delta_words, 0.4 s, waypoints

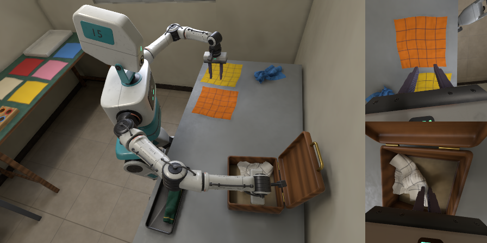R 176 1000 373, 4 95 30, -12 30 -94, 11. L 78 904 1060, 0 100 0, -96 0 27, 51. Base. Camera 1052, -11 77 62, 99 15 0

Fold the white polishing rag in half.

R left 2 down 8 near 15 tipaway 2 close 5 L right 0 tipright 1
